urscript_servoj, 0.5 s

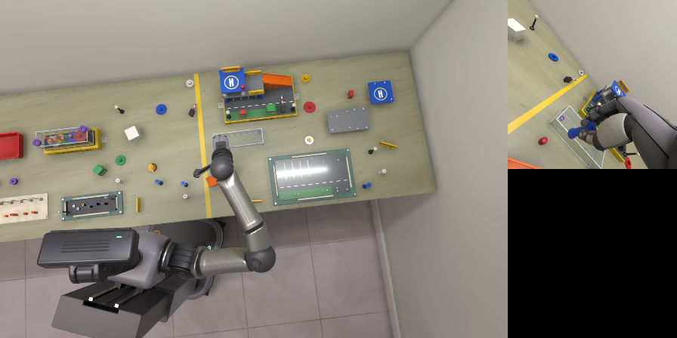R joints 153 62 53 111 -73 -66 23, 470 -179 161, 2 0 -100, 94 35 2, 5, tips 13 29 105, 21 45 106, 5 49 105, -8 35 47. Torso joints 549. Base. Camera 245 -358 1319, 16 4 -99, 23 -97 0
servoj([2.6704, 1.0907, 0.9224, 1.9366, -1.2814, -1.1444, 0.4087])
rq_move(238)
set_thumb([0.013, 0.029, 0.105])
set_index([0.021, 0.045, 0.106])
set_middle([0.005, 0.049, 0.105])
set_ring([-0.008, 0.035, 0.047])
set_torso([0.549])
set_base([0.000, 0.000, 0.0000])

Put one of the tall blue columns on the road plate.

servoj([2.5826, 1.2727, 0.9301, 1.5533, -1.0785, -1.2870, -0.3825])
rq_move(255)
set_thumb([0.014, 0.042, 0.100])
set_index([0.018, 0.039, 0.104])
set_middle([0.005, 0.043, 0.103])
